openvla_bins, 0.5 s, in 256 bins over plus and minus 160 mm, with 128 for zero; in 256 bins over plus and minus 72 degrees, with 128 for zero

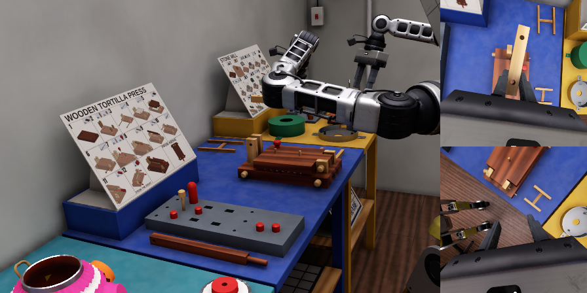R 486 -207 1571, -23 95 20, -35 -27 90, 56. L 198 -163 1530, -33 75 57, 58 -32 75, 23. Base. Camera 643, -9 -94 -33

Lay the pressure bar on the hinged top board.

129 128 128 128 128 128 130 129 127 129 128 128 128 0 128 128 135
